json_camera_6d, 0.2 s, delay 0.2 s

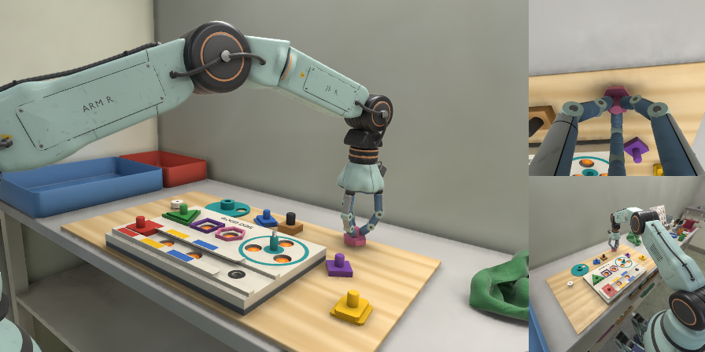R 200 114 829, -4 97 25, 29 25 -92, 12, tips 0 -15 146, 12 7 146, -12 7 146. Base. Camera 1130, 3 -97 -24
{"arm": {"position": [0.200, 0.114, 0.829], "rotation": [0.955, -0.038, 0.294, 0.294, 0.246, -0.924], "gripper": 0.012, "thumb": [0.000, -0.015, 0.146], "index": [0.012, 0.007, 0.146], "middle": [-0.012, 0.007, 0.146]}, "base": [0.000, 0.000, 0.000]}

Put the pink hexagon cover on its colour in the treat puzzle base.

{"arm": {"position": [0.153, 0.080, 0.814], "rotation": [0.955, -0.038, 0.294, 0.294, 0.246, -0.924], "gripper": 0.000, "thumb": [0.000, -0.002, 0.140], "index": [-0.003, -0.002, 0.137], "middle": [0.003, -0.001, 0.137]}, "base": [0.000, 0.000, 0.000]}
